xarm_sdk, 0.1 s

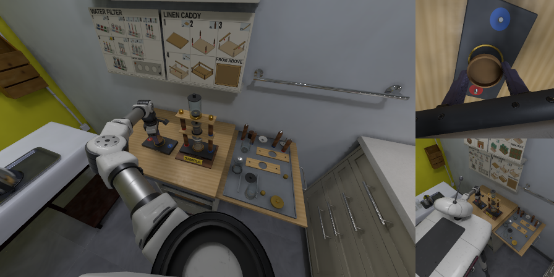R 803 352 60, 0 0 -100, -98 -22 0, 57. Base. Head 4 47. Camera 249 6 674, 68 5 -73, 7 -100 0
arm.set_servo_cartesian([803.3, 351.8, 60.0, -179.9, 0.0, -77.3])
arm.set_gripper_position(442)
base.move(0.0, 0.0, 0.0)
head.move(4.0, 47.0)

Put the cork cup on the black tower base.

arm.set_servo_cartesian([803.5, 348.8, 54.0, -179.9, 0.0, -77.5])
arm.set_gripper_position(405)
base.move(-0.1, 0.2, 0.0)
head.move(4.0, 46.9)
